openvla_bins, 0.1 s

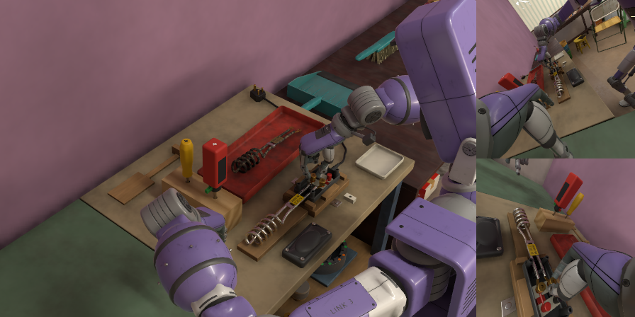R 185 38 1555, -2 77 63, -100 -1 -3, 2, tips 14 34 124, 16 58 125, 7 44 64, -10 41 57. L -58 189 1241, -3 76 65, -49 55 -67, 66, tips 15 8 124, 16 -102 125, 6 -43 74, -10 -40 66. Base. Camera 1926, 2 -77 -64

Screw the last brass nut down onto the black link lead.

128 128 128 128 117 119 0 127 123 130 127 134 130 128 128 128 128 128 128 128 128 128 128 128 128 175 128 128 128 128 128 128 128 128 128 128 128 128 128 128 128
